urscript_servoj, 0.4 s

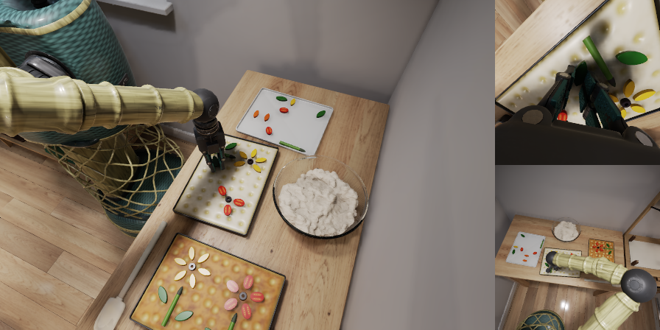R joints 140 38 32 127 -73 -56 125, 595 -217 48, 5 -8 -100, 87 50 0, 19. Torso joints 566. Camera 836 -698 802, -15 54 -83, 98 22 -4
servoj([2.4435, 0.6590, 0.5507, 2.2133, -1.2780, -0.9689, 2.1778])
rq_move(212)
set_torso([0.566])

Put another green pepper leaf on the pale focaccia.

servoj([2.4382, 0.6557, 0.5461, 2.2136, -1.2860, -0.9599, 2.1817])
rq_move(216)
